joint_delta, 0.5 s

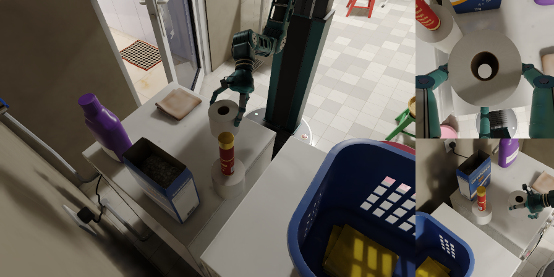R joints -3 15 109 26 -73 127, 583 62 145, 45 -6 -89, -56 -80 -23, 113, tips 0 -68 153, 59 34 153, -51 30 153. Torso joints 749. Camera 1070 430 782, -43 -44 -79, -63 77 -9

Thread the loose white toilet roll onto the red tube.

R482643566473315600485t500504501i496496501m500500500
